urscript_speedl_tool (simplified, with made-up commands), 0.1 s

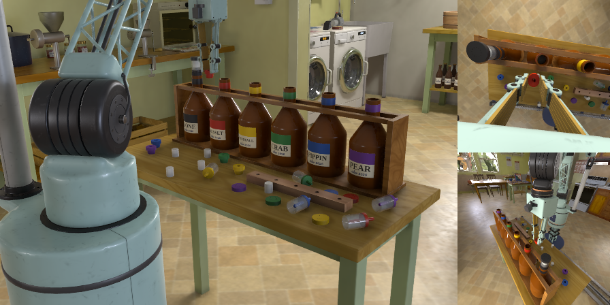R -78 258 1787, -1 100 0, 73 0 -69, 32. Camera 586, -1 32 95, 100 3 0

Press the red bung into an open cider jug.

speedl(in_tool([0.138, 0.048, -0.025, 0.00, 0.00, 0.00]), a=5)
rq_move(253)
